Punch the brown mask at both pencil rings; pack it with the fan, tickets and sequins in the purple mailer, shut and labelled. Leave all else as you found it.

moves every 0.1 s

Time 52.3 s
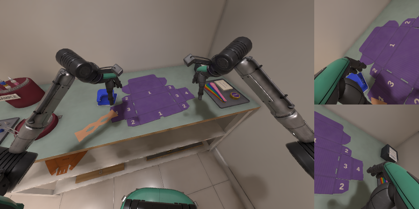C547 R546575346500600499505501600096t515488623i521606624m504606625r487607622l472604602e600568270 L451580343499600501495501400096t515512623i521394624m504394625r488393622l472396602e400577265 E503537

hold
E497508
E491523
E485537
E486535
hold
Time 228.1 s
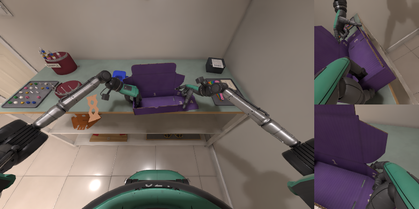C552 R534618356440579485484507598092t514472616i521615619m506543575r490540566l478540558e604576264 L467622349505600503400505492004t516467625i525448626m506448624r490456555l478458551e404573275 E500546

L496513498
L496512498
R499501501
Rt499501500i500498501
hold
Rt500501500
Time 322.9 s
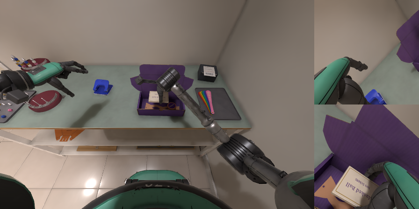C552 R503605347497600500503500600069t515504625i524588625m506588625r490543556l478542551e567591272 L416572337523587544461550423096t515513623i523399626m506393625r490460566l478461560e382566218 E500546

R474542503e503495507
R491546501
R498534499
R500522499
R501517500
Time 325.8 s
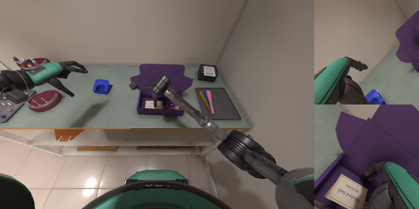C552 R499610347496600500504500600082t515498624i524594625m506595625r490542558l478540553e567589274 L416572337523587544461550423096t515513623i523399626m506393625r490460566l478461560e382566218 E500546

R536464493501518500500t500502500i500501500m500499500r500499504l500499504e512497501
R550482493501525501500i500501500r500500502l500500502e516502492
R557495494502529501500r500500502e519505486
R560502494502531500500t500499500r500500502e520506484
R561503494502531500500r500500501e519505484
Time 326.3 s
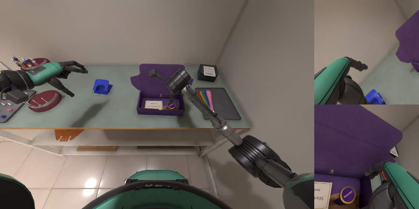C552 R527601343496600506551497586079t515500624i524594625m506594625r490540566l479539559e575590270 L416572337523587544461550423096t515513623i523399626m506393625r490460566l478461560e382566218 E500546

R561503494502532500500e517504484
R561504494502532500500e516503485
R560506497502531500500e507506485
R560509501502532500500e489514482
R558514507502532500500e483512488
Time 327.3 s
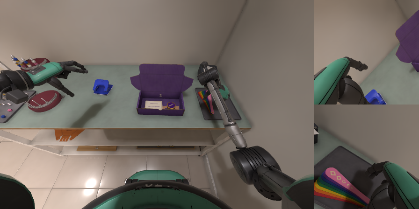C552 R580613350504599514600496501079t515500624i524594625m506594625r490540566l479539559e575594264 L416572337523587544461550423096t515513623i523399626m506393625r490460566l478461560e382566218 E500546

hold
hold
R498510499500502499500t500503500i500497500m500497500
R496519499500504499500t500508500i500491500m500491500
R496523499500503500500t500512500i500488500m500488500
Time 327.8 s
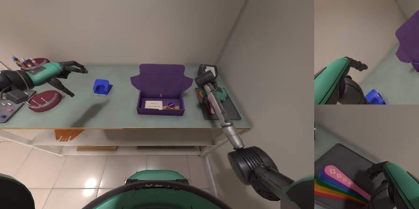C552 R579617350506599514600495498068t515505624i524588625m506588625r490540566l479539559e574594264 L416572337523587544461550423096t515513623i523399626m506393625r490460566l478461560e382566218 E500546

R498522500t500512500i500489500m500489500
R500519499t500509500i499496500m500496500r500500499
R500514499t500499500i500498500m500499500r500500501
R500508500t500501500i500498500m500499500r500500501
R500503500t501515498i500491499m500491499r500500499l500500499
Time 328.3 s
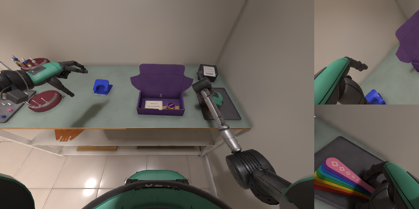C552 R579625350506599514600495497051t515513624i524579625m506580625r490540566l479539559e572596261 L416572337523587544461550423096t515513623i523399626m506393625r490460566l478461560e382566218 E500546

Rt500501500i500499500m500498500r500501500l501500500
Rt500498500r500501500
Rr500500501l500500501
Rt500503500i500496500m500496500
Rt500505500
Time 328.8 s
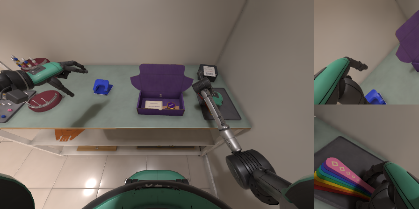C552 R579625350505599514600495497044t515517624i524576625m506576625r490540566l478539560e572596261 L416572337523587544461550423096t515513623i523399626m506393625r490460566l478461560e382566218 E500546

Rt500505500i500495500
Rt500504500i500495500m500496500
Rt500504500i500495500m500496500
Rt500504500i500495500m500496500
Rt500504500i500495500m500496500
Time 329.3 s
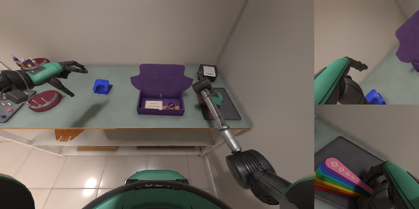C552 R579625350505599514600495497032t515523624i524569625m506570625r490540566l478539560e572596261 L416572337523587544461550423096t515513623i523399626m506393625r490460566l478461560e382566218 E500546

Rt500501500i500499500m500496500
Rt500499500m500496500
Ri500501500m500496501
Rt500502500i500499500m500501500
Rt500509498i500496499m500499499r500500499l501500499
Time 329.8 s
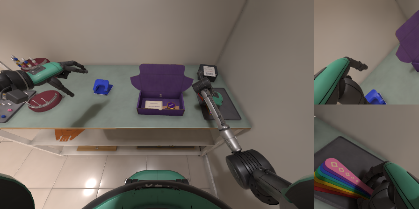C552 R579625350505599514600495497030t515522625i524569626m506567626r490540566l478539560e572596261 L416572337523587544461550423096t515513623i523399626m506393625r490460566l478461560e382566218 E500546

Rt501512498i499494499m500497498r500500497l501500497
Rt500509498i499495499
Rt501510498i499494499m500495498r500500497l501500497
Rt501511497i499493498m500494498r500500497l501500497
Rt501512497r500500497
Rt501513497i499493498r500500497l500500498
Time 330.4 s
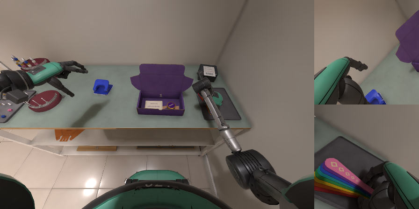C552 R579625350505599514600495497027t515525624i523568625m507566625r490540561l480539555e572596261 L416572337523587544461550423096t515513623i523399626m506393625r490460566l478461560e382566218 E500546

Rr500500497l500500498
Rm499494498
Rt501514497r500501497l500501498
Ri499493498
hold
R500498500t502515497i500492499m500493498r499501499l500501499
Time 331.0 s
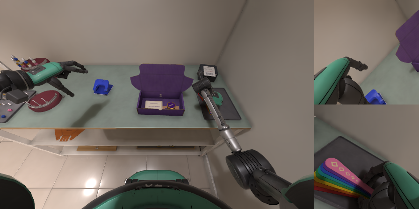C552 R579625350505599514600495497027t515525624i523568625m506566625r491541557l479540552e572596261 L416572337523587544461550423096t515513623i523399626m506393625r490460566l478461560e382566218 E500546

R500493500
R500485500500498500500i499491498r499502499
R498473499500486500500t501516496l500501500e517497495
R496464497500473500500
R493469494500465500500t502518495m500493497
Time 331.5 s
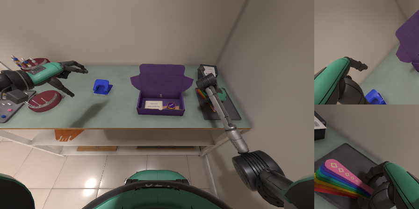C552 R578615349503599515598495517027t515525624i524567626m506566625r490543556l478542551e579595259 L416573337523587544461550423096t515513623i523399626m506393625r490460566l478461560e382566218 E500546

R490478493499463500500
R489484493499463500500
R488486493500463500500
R486487493500463500500e529491479
R483487493500463500500e528488484
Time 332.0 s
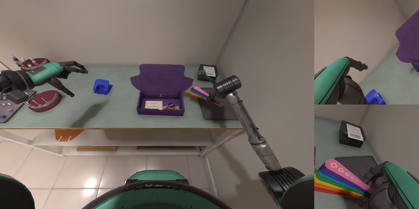C552 R572606345493599513566495575027t515525624i524568626m507566625r490543556l478542551e593592248 L416572337523587544461550423096t515513623i523399626m506393625r490460566l478461560e382566218 E500546

R477487495500463500500
R468487496500465501500
R456487499500472501500
R447489502500480501500
R442491504500486501500
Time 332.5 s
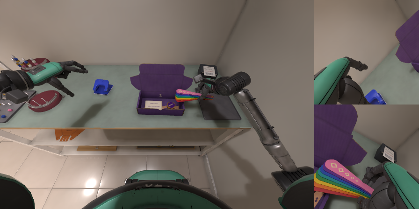C552 R552599344488599508516494599027t515525624i524568626m507566625r490543556l478542551e597589250 L416572337523587544461550423096t515513623i523399626m506393625r490460566l478461560e382566218 E500546

R441493505500489501500
R441497506500493501500
R441502507500496501500
R443508508
R448516508
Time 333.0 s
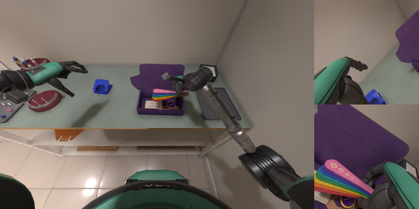C552 R521599347487599505504495600027t515525624i524568626m507566625r490543556l478542551e580592264 L416572337523587544461550423096t515513623i523399626m506393625r490460566l478461560e382566218 E500546

R465532506
R482544502
R495538500e502506488
R500525499
R502518500
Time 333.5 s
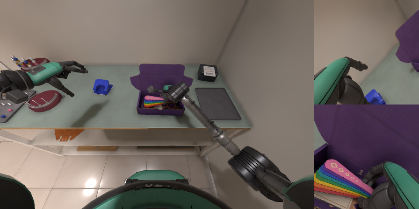C552 R511616348487599506504495600027t515525624i524568626m507566625r490543556l478542551e574595262 L416572337523587544461550423096t515513623i523399626m506393625r490460566l478461560e382566218 E500546

R501515499
R500508500
hold
R500500500
hold
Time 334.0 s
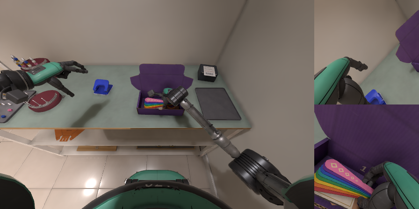C552 R511620348486599506504495600027t515525624i524568626m507566625r490543556l478542551e575596260 L416572337523587544461550423096t515513623i523399626m506393625r490460566l478461560e382566218 E500546

Rt501512497i499493498m499495498 L506499501501500500500t500497501i501500500m500504500
Rt500503500i500498500m500498500 L528495506503499499500t500491502i501506500m500509500
Rt500499500i500501500m500501500 L550491511504498498500t500489501i500509499m500512500
Rt500499500i500502500m500502500 L562489512505498497500t500489500m500512500
R501498500t500499500i500502500m500502500 L564490512506499497500t500489500i500508499m500512500e498499533
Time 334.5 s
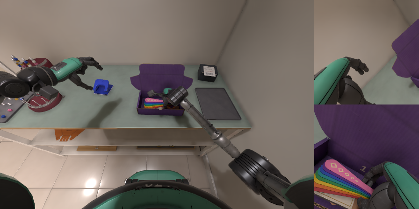C552 R511620348486599506505495600031t515523625i524569626m506567625r490543556l478542551e575596260 L433569341524584549463555425079t515501624i523408625m506406625r490460566l478461560e379562225 E500546

R500489500t500498500i500502500m500502500 L562490512506499497500t500488500i500511500m500512500e511521539
R500477499t500497500i500503500m500503500 L561489514506498496500t500487500i500513500m500512500e526540543
R501460496t500498500i500503500m500504500r500498502l500499501 L562490517507498496500t500489500i500506500m500510500e539548546
R507451490503498500500r500499504l500499503 L562492520507499496500t500497500i500505500m500505500e549546546
R520459478509494502500l500499503 L560495525506499497500t500498500i500503500m500503500e555539544
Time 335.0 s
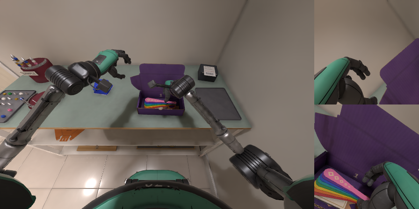C552 R512605346486599508503493600037t515520625i524573626m506572625r490541558l478541552e576594263 L465565350527577558469564430048t515485625i524421625m506422625r490460566l478461560e394580247 E500546

R534476468515491503500r500499506l501498506 L559497529506498497500t500498500i500502500m500502500e558530541
R542498462518489503500l501499503 L559498530506498497500t501484497i499507499m500508498r500500498l500499498
R540512465518488502500r500499505l500500503 L553499528506498497500t500498500i500501500m500501500r499500500l501500500
R524511478511492501500r500500502l500500502 L532499517m500498500r500500501
R507504492504496501500r500500502 L511500506m500496501r500500501l500500501
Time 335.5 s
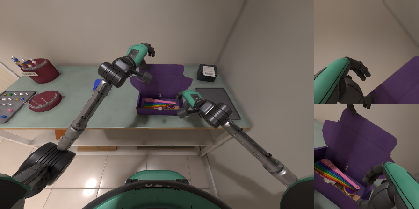C552 R529603332478592531488466593038t515520625i524573626m506572625r490540565l478539558e602588236 L491564364528570566474572435041t515481624i523425625m506425625r490460566l479461559e419591264 E500546

Rl501500501
R498501500l501500501
hold
hold
R502500499
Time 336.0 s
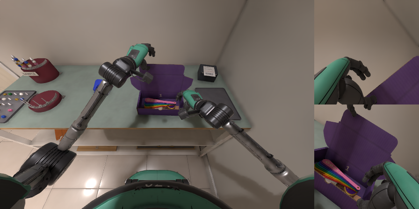C552 R530603332478592531488466593038t515520625i524573626m506572625r490540566l479539559e603588236 L492564364529570566474572436044t515482624i523424625m506424625r490460566l478461560e420591264 E500546

L500500500
hold
hold
hold
R500507500t500504500i500495500m500497501 L500505502t500495500i500503500m500503500
R500514501t500506500i500494500m500496501 L500511504501500500500t500494500i500504500m500505500
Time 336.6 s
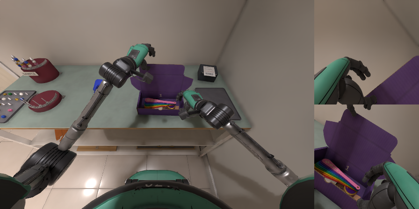C552 R530604332478592531487466593036t515521625i524572626m506572625r490540566l479539559e603588235 L492565365529569566474572436042t515482625i523425625m506424625r490460566l478461560e420591264 E500546

R500517502t500506500i500494500m500495500 L500514505t500494500i500504500m500505500
R500516502t500505500i500493500m500494500 L500513504t500495500i500504500m500505500
R500516501t500505500i500493500m500494500 L500513504501500500500t500496500i500504500m500505500
R500516501t500505500i500493500m500494500 L500512504t500496500i500504500m500505500
R500516500t500505500i500493500m500494500 L500508502t500496500i500504500m500505500
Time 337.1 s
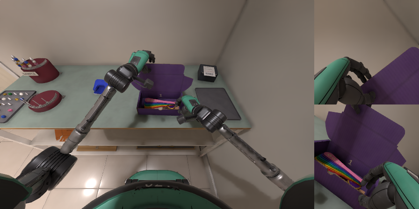C552 R530613333478592531488466593017t515530625i524561626m506563626r490540566l479539559e602589232 L492572367529568567474573437026t515474625i523432625m506433625r490460566l478461560e421593261 E500546

R500516500t500505500i500493500m500494500 Lt500501500i500504500m500505500
R499510500t500505500i500493500m500494500 Lt500502500i500504500m500505500
Rt500500499i500493499m500494499 Li500504500m500505500
Rm500494499 Li500504500m500505500
Rt500505499m500498499 Li500504500m500505500
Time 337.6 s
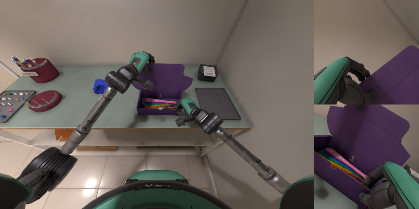C552 R530617333478592531488466593005t515533624i524552626m506553625r490540566l479539559e601590231 L492572367529569567474573437020t515474625i523438625m506441625r490460566l478461560e421593261 E500546

Rt501513497i498494498m500497498r500500498l500500498 Li500505500m500505500
Rt501518495i497492497m499495497r500500497 Li501500500m500505500
Rt501517494i497490496l501500497 Li500499500m500505500
Ri497488495m500496498r500500497 Lt500494499i500503499m500501499
Rm500496498r500500497l501501498 Lt501488497i499507498m500502497r500500498l501500498
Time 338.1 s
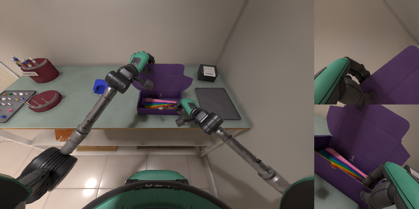C552 R530617333478593531488466593000t515537624i524552626m506550623r490540563l479539556e601590231 L492572367529569567474573437015t515474625i524439625m506448625r490460566l478461560e421593261 E500546

Rr500500497l500500498 Lt501486497i499508498m500503498r500500497
Rr500500497l500500498 Lt500487497r500500497l501500497
Lt500488497i498508498m500503499r500500497
Rt501515495r500501497l500501498 Lt500487496i498509497r500500497l501500498
Lm499503498r500500497l501500498
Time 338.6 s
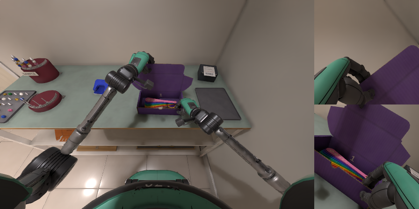C552 R530617333478593531488466593000t516538624i524552626m506550623r490540560l479540554e601590231 L492572367529569567474573436008t516469624i523442625m506450623r490460562l479461556e421593261 E500546

R500499500 Lt500485495i499511496m499504498r500500497l500500498
Rr500501498l500501498 Li499510497l500500498
R499499500 Lr500499497l500500498
hold
R500499500r500502499
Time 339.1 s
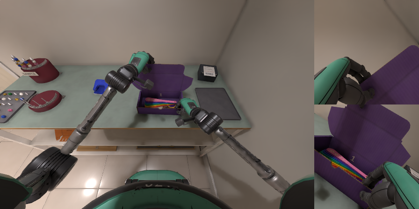C552 R530617333478593531488466593000t516538624i524552626m506550623r490541556l478541551e600590231 L492572367529569567474573436005t516468623i524444625m505452623r490460558l479461553e421593261 E500546

Lt499486496r499499499l500499499
B500503500
B500512500
Lr500499499l500499499 B500526500
B500539500
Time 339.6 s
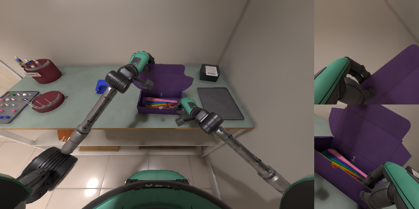C552 R529617333477592531488466593000t516538624i524553626m506550623r490543556l478541551e601590231 L492572367528569567474572436004t516467624i524444625m506451623r490458556l478459551e421593261 E500546

B500548500
Rt499515495i497487495 B500552500
B500552500
L500501501t498488496m500505498r500499499l500499500 B500548500
Ri496489495 B500540500
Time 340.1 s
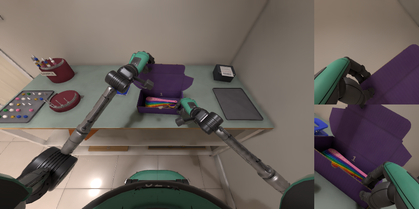C552 R530617333478593531488466593000t516538624i526553626m506550623r490543556l478541551e603590232 L492572367529569567474573436004t516466623i524444625m506451623r490458556l478458551e424593261 E500546

B500529500
Ri495488495m500497499 B500516500
Ri496486495
hold
hold
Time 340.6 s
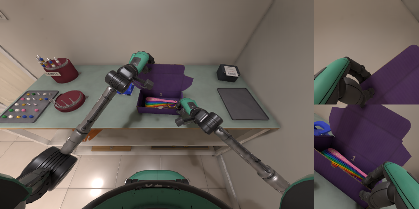C552 R529617333478593531488466593000t517538624i526553626m506550624r490543556l478541551e600590231 L492572367529569567474572436004t516466623i524444625m506452623r490457556l478458551e420593261 E500546

Rt498515494i495488495
hold
hold
Ri496486494 Lt497488496
hold
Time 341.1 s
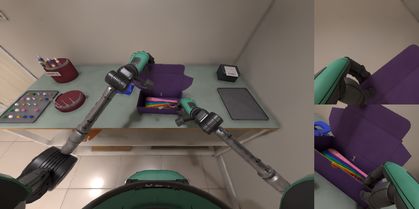C552 R530617333478593531488466593000t516538624i524553626m506550624r490543556l478541551e600590231 L492572367529569567474573436004t516466623i524444625m506452623r490457556l478458551e421593261 E500546

hold
hold
L500501505502500500500t497485495i498510496m499506496r500500501
R500500500 L500502511503501500500t499474489i496515494m499511493
L501502514504501500500t500470487i496517493m499513492
L500503514505501500500t500469486i496518492m499514491
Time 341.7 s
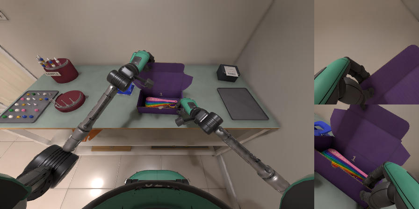C552 R530617333478592531488466593000t516538624i523553626m506550624r490543556l478541551e600590232 L492573371529567569474574439003t516466624i522445625m505452623r490457556l478458551e422592262 E500546

Rt498514494 L500503514506501499500i497518492r500499499
L500503515506501499500
L500503515506501499500
L500504514507501499500
L499506511508500499500t499469485
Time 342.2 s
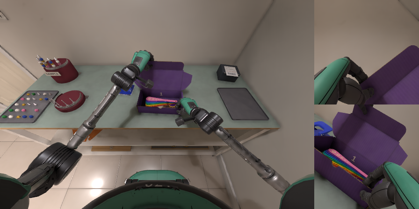C552 R529617333478592531488466593000t516539623i523553626m506551624r490543556l478541551e600590232 L493574377531561573473579445001t516466624i517447624m506453623r490457556l478458551e424592264 E500546

Rt497513496i497487495 L499508506508500499500
L498508498505500500500
L497509493501500500500
L497511491498500500500t498471486i502517493m498515490
L498513491497500500500t497474488
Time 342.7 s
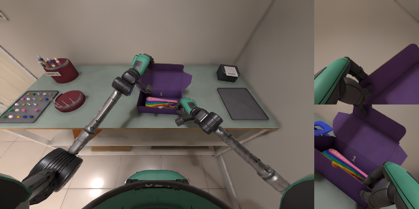C552 R530617333478592531488466593000t516538624i523553626m506551624r490543556l478541551e600590232 L492577376531558575473581448000t517460622i520446624m506451624r490457556l478458551e425595261 E500546

L498515492497500500500t496477489m498517488
L499518492496500501500t495479490i498516493m498518488
L499520492496499501500
L499519493496499501500
L499516497t496476489
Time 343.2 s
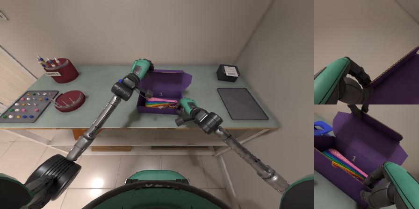C552 R529617333478592531488466593000t516538624i523554626m506551624r490543556l478541551e600590232 L492580371531560574474580446000t516463623i520449624m505450623r490457556l478458551e424596256 E500546

Lt496474487i500512494m499517489
L499513501t504471485i500514493m499515492
hold
Rt496513495
L502513501496501501500t500476489i493510496m499513493
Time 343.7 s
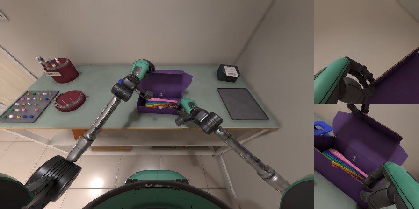C552 R530617333478593531488466593000t515538624i523553626m506550624r490543556l478541551e601590232 L492581371531560574474580446000t520462623i528448624m506449624r490457556l478458551e425597256 E500546

L502516501495501501500t499480492i493508497m499511495
L501518502494501502500t499484493i495507497m500510495
L501519502494500502500t499487495m500511495
Lt499489496i498508497m496512494
L501516501t499491496m497513494
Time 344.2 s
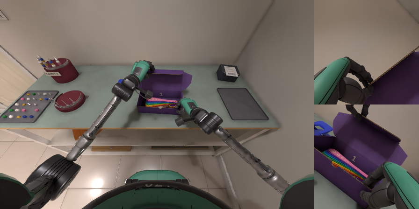C552 R529617333478592531488466593000t515538624i523553626m506551624r490543556l478541551e600590232 L492583372531562572474579444002t517461622i524444625m507443627r490457556l478458551e424596256 E500546

Lt499491497i498509497
Lt500492497m499514494
Lt499493497i499508497m498513494
L501513499t499496499i499504499m499507498
L500514498495501501500t500499500i499500500m501500500
